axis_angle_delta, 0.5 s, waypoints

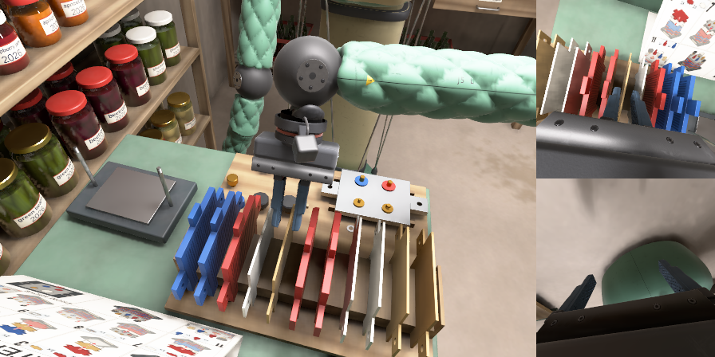R 267 -296 198, -36 34 -87, -87 -46 18, 110. L 822 68 1013, 46 6 -88, 12 -99 -1, 19. Base. Camera 1115 158 1441, -62 -25 -74, -37 93 -1

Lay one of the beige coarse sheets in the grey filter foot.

right position: 0.0 0.0 0.0
left position: -0.1 -0.1 -0.7; rotation: -0.52 -0.75 -0.42 0.1
base: 0.0 0.0 0.0
